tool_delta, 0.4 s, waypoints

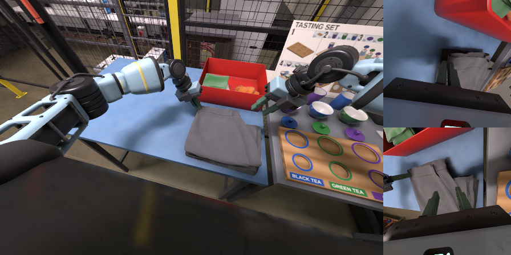R 254 345 328, -31 93 21, 91 35 -20, 40. L 34 451 445, 49 87 -12, 84 -50 -21, 4. Base. Head 14 54. Camera 503, 0 81 58, 100 0 0

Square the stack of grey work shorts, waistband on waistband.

R500500500 L500501500499500500502 B500500500
